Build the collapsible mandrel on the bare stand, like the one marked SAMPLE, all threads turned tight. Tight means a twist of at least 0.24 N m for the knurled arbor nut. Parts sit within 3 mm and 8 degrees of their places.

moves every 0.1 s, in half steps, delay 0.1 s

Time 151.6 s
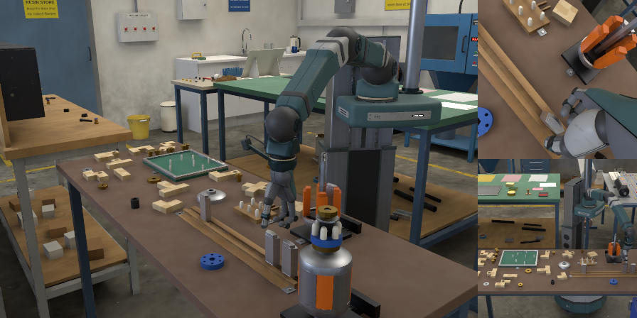C517 R514613490456580460559560554025t516541624i524581598m504583604e567517560

R500502500
hold
hold
R502516501
R503530500
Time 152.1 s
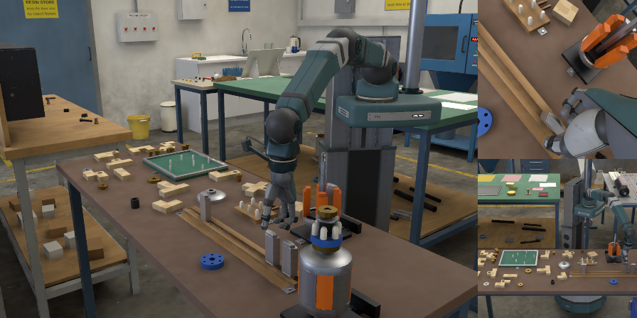C517 R514614490456580459559560554025t516541624i524581598m504583604e567518560

R501534498
R498528499
R499524502
R498516499
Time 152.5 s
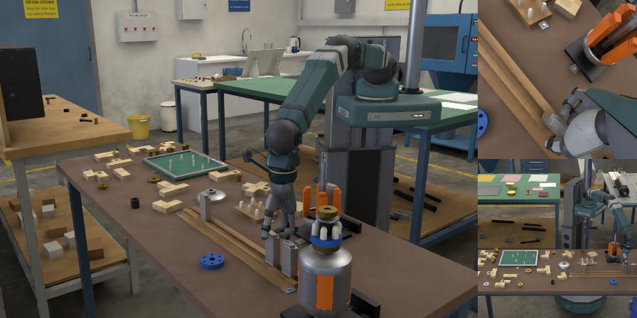C517 R514621490456580459559560554025t516541624i524581598m504583604e567522559

R498510499
R497504498
hold
R500500500
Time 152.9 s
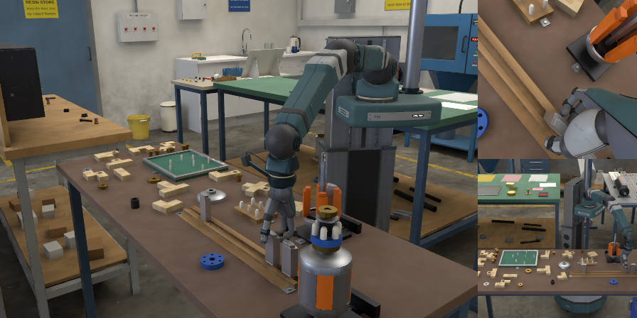C517 R514622489456580459559560554025t516541624i524581598m504583604e567525559

hold
hold
Rt503515493
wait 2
Rt501505497
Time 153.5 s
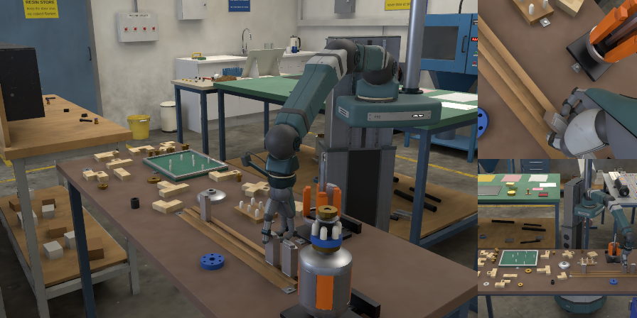C517 R514622489456580459559560554015t518552620i524581598m504583604e567525559

Rt501506496
Rt501508495
Rt501509494m500499500
Rt501510494
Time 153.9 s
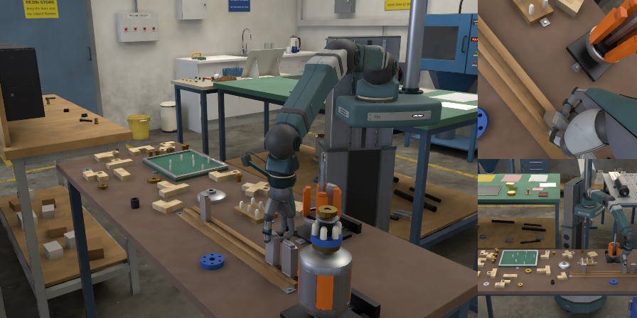C517 R514622489456580459559560554013t519554618i524582598m504584604e567525559

Rt501511493
Rt501512493
hold
hold
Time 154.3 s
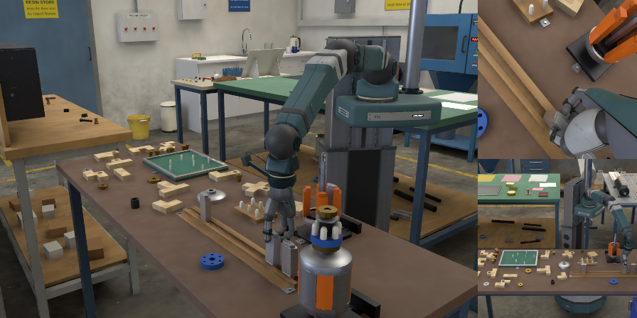C517 R514622489456580459559560554013t518555617i524582598m504584603e567525559

R498488499
R500472500
R500450503499502502500
R507432510500506500500
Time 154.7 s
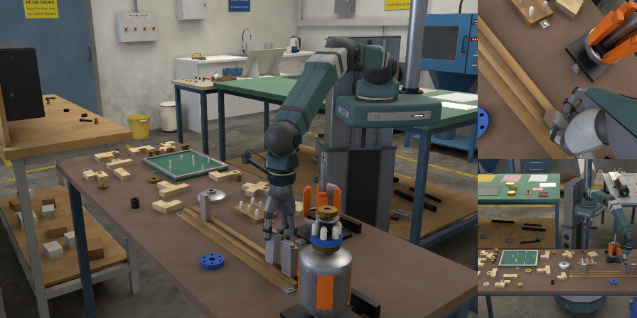C517 R514620489456580459559560554013t518556617i524583598m504585604e567523559

R518422530500516500500
R532422552500530500500
R540426568500548500500
R544434573501562498500
